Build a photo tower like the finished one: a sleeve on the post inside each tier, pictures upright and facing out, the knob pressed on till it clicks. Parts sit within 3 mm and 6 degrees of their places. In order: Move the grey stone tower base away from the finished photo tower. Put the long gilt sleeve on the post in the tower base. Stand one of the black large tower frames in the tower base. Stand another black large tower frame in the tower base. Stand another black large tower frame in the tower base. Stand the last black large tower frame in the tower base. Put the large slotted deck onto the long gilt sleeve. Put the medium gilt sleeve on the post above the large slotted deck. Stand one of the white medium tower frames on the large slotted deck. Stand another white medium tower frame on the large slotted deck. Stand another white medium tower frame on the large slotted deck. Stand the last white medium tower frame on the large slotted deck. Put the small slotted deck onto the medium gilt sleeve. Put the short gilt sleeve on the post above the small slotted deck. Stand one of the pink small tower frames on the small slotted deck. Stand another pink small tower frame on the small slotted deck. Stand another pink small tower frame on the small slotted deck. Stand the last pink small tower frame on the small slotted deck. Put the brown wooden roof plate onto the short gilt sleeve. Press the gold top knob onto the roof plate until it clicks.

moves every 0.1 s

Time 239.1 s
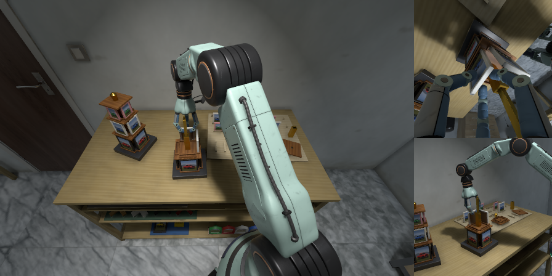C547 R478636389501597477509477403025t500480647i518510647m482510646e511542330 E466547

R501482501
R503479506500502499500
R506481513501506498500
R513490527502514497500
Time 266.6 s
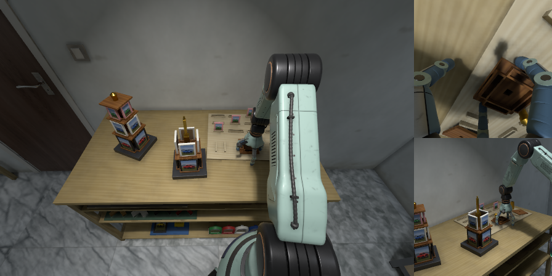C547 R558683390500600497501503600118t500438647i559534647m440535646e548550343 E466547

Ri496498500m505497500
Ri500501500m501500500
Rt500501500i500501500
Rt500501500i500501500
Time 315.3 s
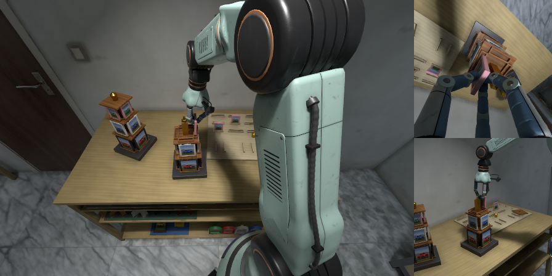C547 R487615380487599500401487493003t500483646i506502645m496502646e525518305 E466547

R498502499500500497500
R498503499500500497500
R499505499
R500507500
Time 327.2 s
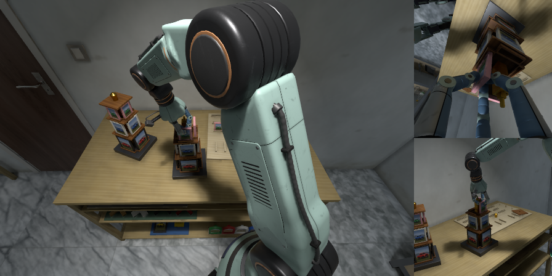C547 R480618370531595509494493600004t500485646i507504644m495504646e511522303 E466547

R500502502504500501500
hold
R500500500501500500500
hold
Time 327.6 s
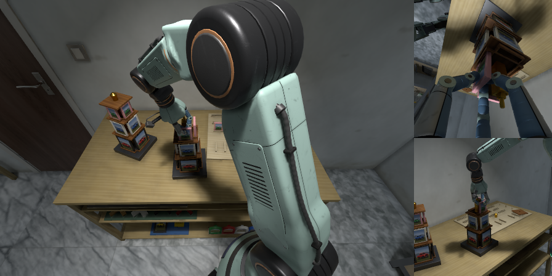C547 R480619370530595512494490599004t500485646i507504644m495504646e511521303 E466547

hold
Rt500509496i493496496m506493496
R500500499t500500501i500499500m501500500
Rt500498500i502501500m498501500
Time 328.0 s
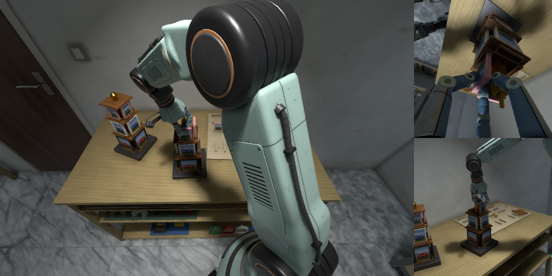C547 R480619370530594512494490599005t500484647i507505644m495505646e511521303 E466547

Rt500496500i504502500m496502500
Rt500497499
hold
Rt500500499i502501501m493503500
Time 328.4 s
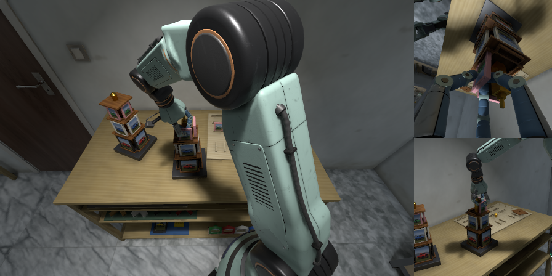C547 R480619370530594512494489599012t500480647i510507644m492507646e511521302 E466547

R501493500t500502500i503501501
R501484500i504502501m494502500
R503472499i504502501
R508465498i503501501
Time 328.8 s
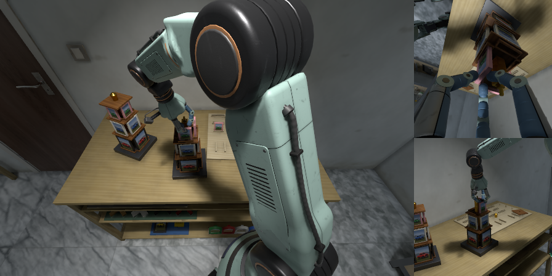C547 R480612370530594512494489599018t500482647i514508645m485509646e513519300 E466547

R520471497
R534483497
R547499503501500500500
R554514512t500495500i504503500m495502500
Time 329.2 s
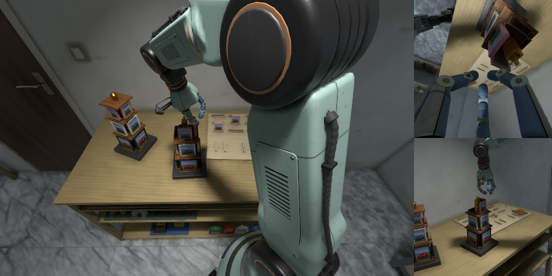C547 R494604370530595513494489599020t500482647i516509646m485509646e522515294 E466547

R553524523502500500500t500494500i505503500m494503500
R548529533503500501500
R541531541504500501500
R536531546504500502500
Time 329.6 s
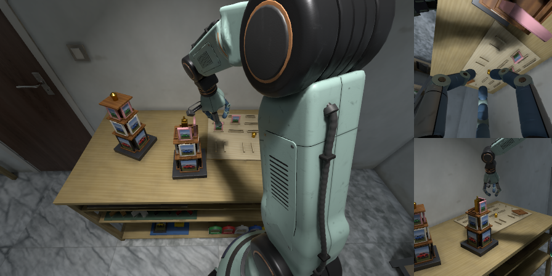C547 R515616383528595516494485599031t500476647i520511646m479512646e526516301 E466547

R532531550505500502500
R528530551505500502500
R525531553505500502500
R524532554505500502500
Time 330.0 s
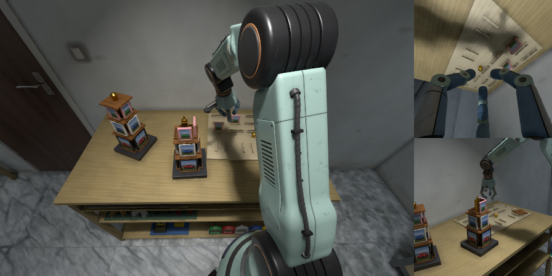C547 R528629405525595521495480598032t500476647i520512646m479512646e527526318 E466547

R522531554504499502500
R520531554504499501500
R519533554
R517534554502500501500
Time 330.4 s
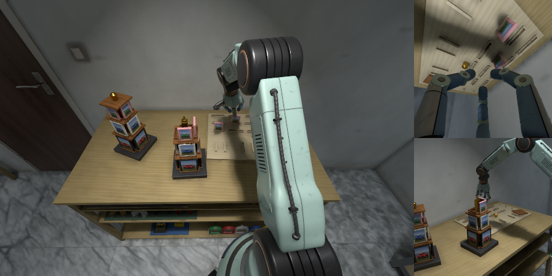C547 R537643428523594525495476597032t500476647i520512646m479512646e531542337 E466547

R516535554
R515536552502500500500
R512534545
R509530537
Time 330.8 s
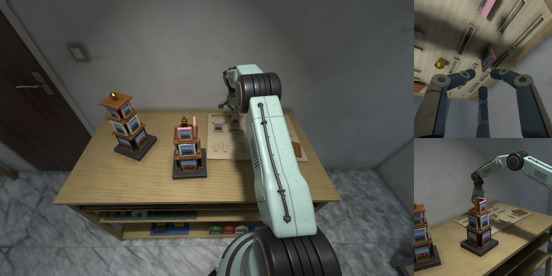C547 R544658449522594525496475597032t500476647i520512646m479512646e534568352 E466547

R505525525
R502523515
R500514507
R499507502
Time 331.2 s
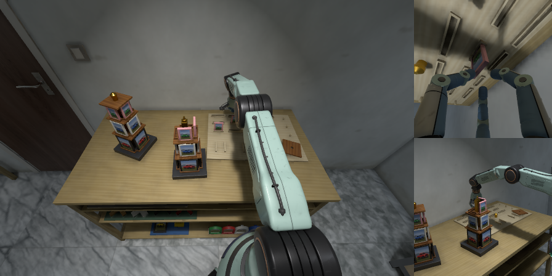C547 R545667457522594526496475597032t500476647i520512646m479512646e536585357 E466547

hold
hold
hold
R500506500499501500500t500505500i497498500m504498500
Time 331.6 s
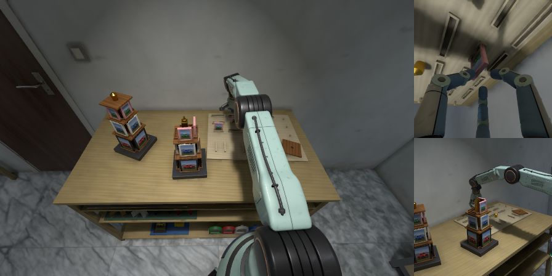C547 R545667457522594526496474596032t500476647i520512646m479512646e536585357 E466547

R500512500497502500500
R500516500t500505500i497498500
R500515500t500505500i496498500m504498500
R500509500t500505500m504498500
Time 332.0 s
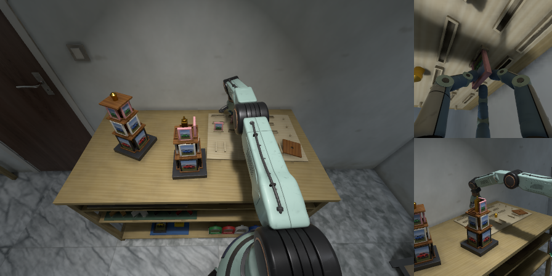C547 R545673457523595523497477597024t500481647i518510646m482510646e536593358 E466547

Rt500505500i496498500m504498500
Rt500505500i496498500m504497500
Rt500499500i496498500m504497500
Ri496497500m505496500
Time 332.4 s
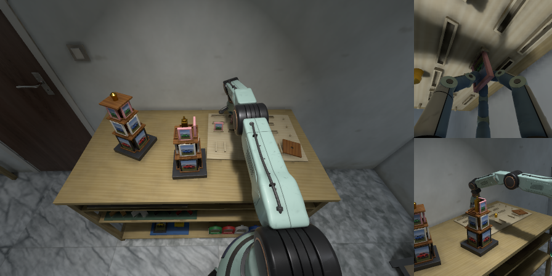C547 R545674457523595523497477597016t500485647i514509647m486509647e536594358 E466547

R500500500t500499499i495497500m505496499
Ri495497500m505496499
R500499500i495497499m505496499
R500495500i495496499m505496499
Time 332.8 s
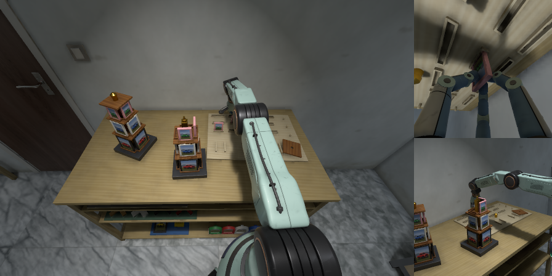C547 R545674457523595523497477597011t500483647i510506647m490506647e536594358 E466547

R500489500i495496499m505496499
R500483500m505497499
R500481500t500507497i493496495m507495495
R500486500t500513494i487492490m514492490
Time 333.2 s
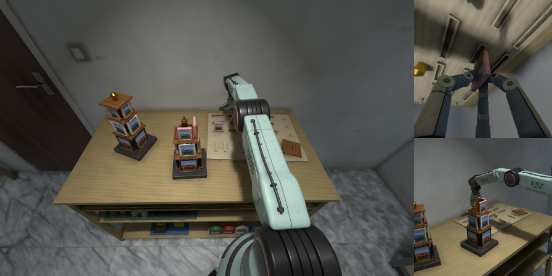C547 R545667457523594524497476597006t500482647i507504647m493504647e536589357 E466547

R500493499t500518491i482489486m518489486
hold
R500499500
Rt500516492i483490488
hold
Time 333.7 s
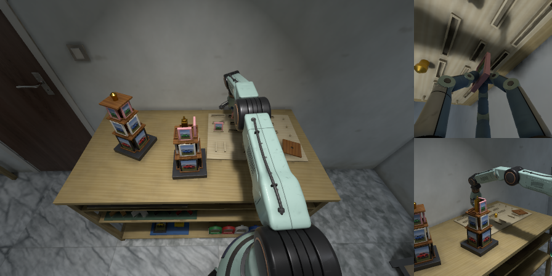C547 R545666457523595523497477597004t500484647i506503646m495503646e536588357 E466547

R500498500
R499491499500501500500
R496483495
R488474485500503501500
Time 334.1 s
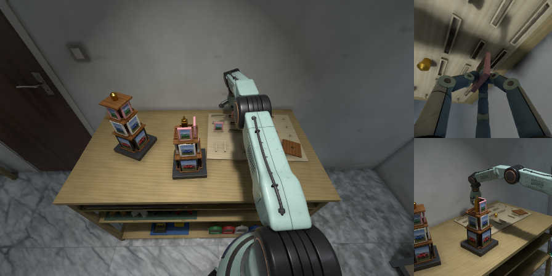C547 R544662456523595523498477597004t500484647i506503646m495504646e535584356 E466547

R479468474499505502500
R470465465499508503500
R463465459498511504500
R460466457497516505500
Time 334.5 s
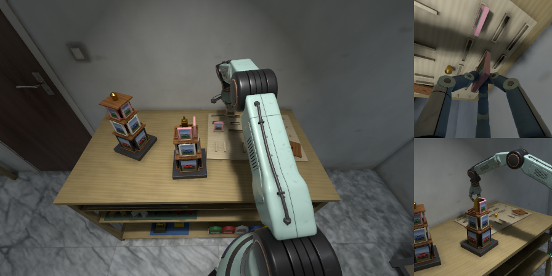C547 R533647442522596520510477597003t500484647i506503646m495504646e529559348 E466547

R457467458497521507500
R455468461496525507500
R452468464495529507500
R451468468495533507500
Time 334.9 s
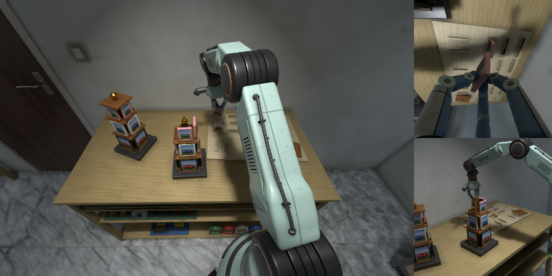C547 R513633424518598509546484587003t500484647i506503646m495503646e522546338 E466547

R449468471494536507500
R447467474493536505500
R446466475492535504500
R447466474493532502500
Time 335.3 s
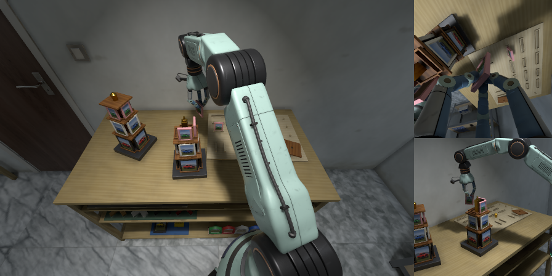C547 R491618412511599493585494553003t500484647i506503646m495504646e514546335 E466547

R450464471493529501500
R457464463494524500500
R467466455495520500500
R481478452496514500500
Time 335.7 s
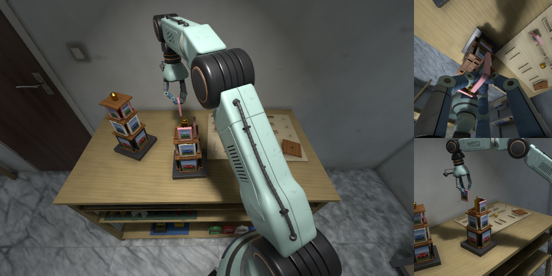C547 R472603395507598482598497518003t500484647i506503646m495504646e508542329 E466547

R491493454497510500500
R497513465498507500500
R500527478498505500500
R501530489
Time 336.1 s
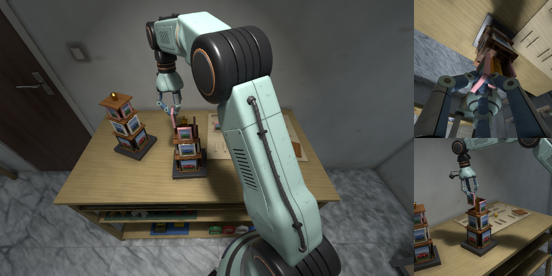C547 R470607380505598479600497507003t500484647i506503646m495504646e510532319 E466547

R500524497499501500500
R500515500
R500507500
R500502500
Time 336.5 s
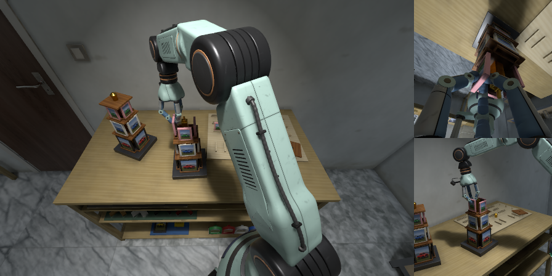C547 R470614379505597478600497506003t500484647i506503646m495504646e510532319 E466547

hold
hold
hold
R500501499500500499500
R500502499
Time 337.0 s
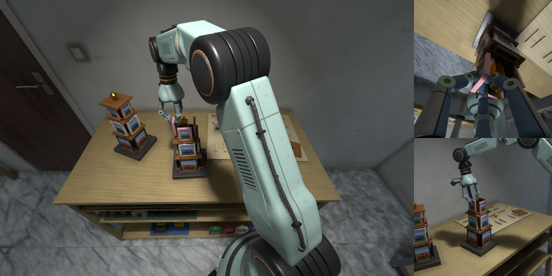C547 R470614378505597478600496506003t500484647i506503646m495504646e509532319 E466547

R500503499500499498500
R499503499
R499505499
R500507499
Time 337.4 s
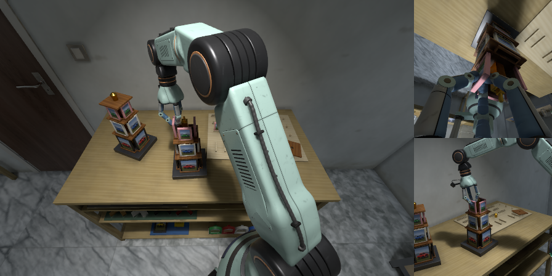C547 R470616378507597478600494507003t500484647i506503646m495504646e509533320 E466547

R501506500501500498500
R501504500501500497500
R501502500
hold
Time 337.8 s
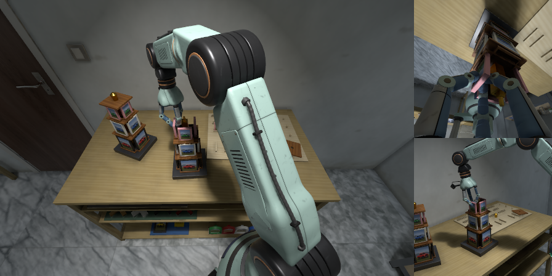C547 R470618378510597479599492507004t500484647i506503646m495504646e508533320 E466547

hold
hold
hold
R499500500t500509496i490494494m510494494
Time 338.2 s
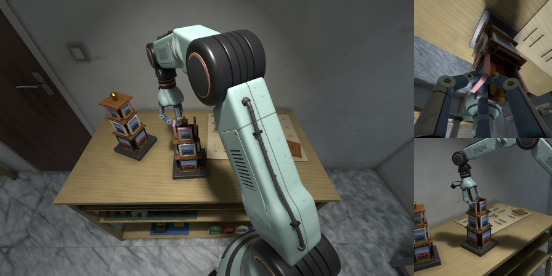C547 R470618378510597479599492507004t500484647i506503646m495504646e508533320 E466547

Rt500501500i499499500m501499500
Rt500498500i502501500m498501500
Rt500496500i503502500m497502500
Rt500495499i508504499m492504499
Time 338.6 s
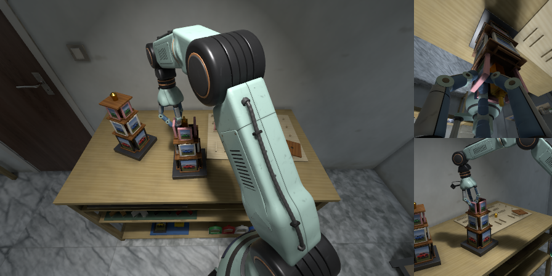C547 R470618378510597479599492507010t500480647i508505646m492505646e508534320 E466547

Ri507504500m492504500
Rt500499500i506503501
Rt500504500i504502501
hold
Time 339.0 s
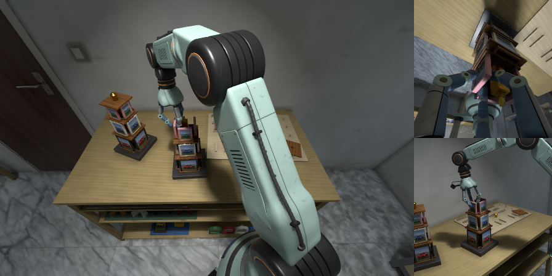C547 R470618378510597479599492507021t500479647i514508646m485509646e508534320 E466547

hold
R500491500m499500500
R500481501
R501470503500499500500
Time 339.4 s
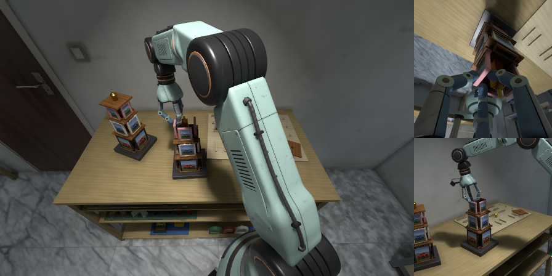C547 R470612378510597479599492507020t500482647i516509647m484509646e508533319 E466547

R504464507500497501500
R510473518500495501500
R515489531501492502500t500494500i505503500m495503500
R520508542501486503500
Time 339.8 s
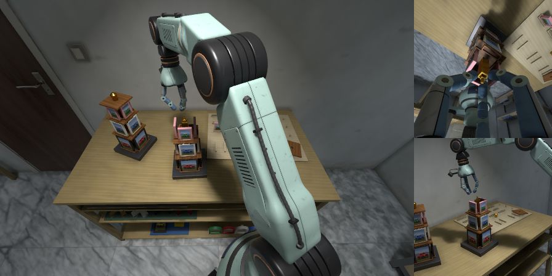C547 R475603389509598481598494517025t500479647i517510647m482510646e510535323 E466547

R525523547502480504500
R527533548504474506500
R527536544505469507500
R525537537506465506500
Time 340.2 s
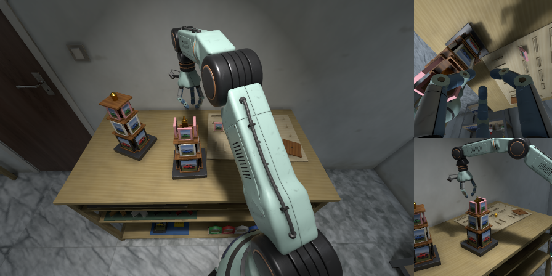C547 R486617408506599488583501555032t500476647i521512647m479512646e513545334 E466547

R524536532506465505500
R524536528506465504500
R527538527507465503500
R530539528507467502500
